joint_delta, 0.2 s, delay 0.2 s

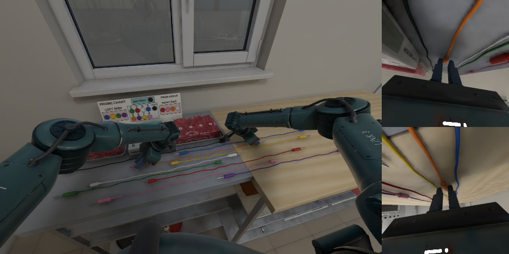R joints 85 43 -117 77 58 -90 -46, 511 -451 21, -2 -71 -70, 100 -1 -1, 14. L joints 86 -8 -126 53 86 -100 -29, 514 104 23, 1 71 -70, -100 1 0, 14. Torso joints 369. Base. Head -14 39. Camera 113 -21 509, 75 -19 -63, -25 -97 0

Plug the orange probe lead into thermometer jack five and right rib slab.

R495498500496498504502500 L493497498491497503497500 B500500500
